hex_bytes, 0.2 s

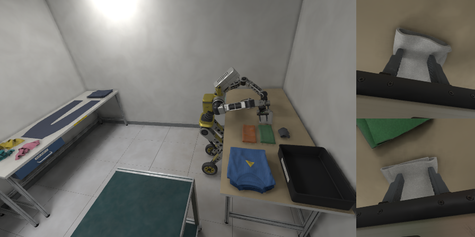R 779 1083 1484, 19 98 -9, -88 21 43, 51. L 871 1084 1660, 18 98 -9, 88 -21 -43, 51. Base. Camera 1913, -7 54 84, 99 13 0

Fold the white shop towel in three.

8027B081776C7FD8004F48008528088958048024F6800800800
